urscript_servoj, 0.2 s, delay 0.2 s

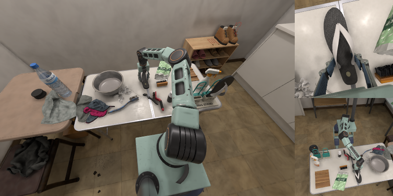R joints 20 79 56 61 115 -65 27, 681 49 22, 4 -1 -100, 10 -100 2, 65. Torso joints 300. Base. Camera -10 124 724, 55 -9 -83, -16 -99 0
servoj([0.3541, 1.3833, 0.9828, 1.0721, 2.0142, -1.1430, 0.4792])
rq_move(136)
set_torso([0.300])
set_base([0.000, 0.000, 0.0000])

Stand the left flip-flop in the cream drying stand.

servoj([0.4037, 1.2931, 1.0113, 1.1489, 2.0417, -1.1679, 0.5094])
rq_move(147)
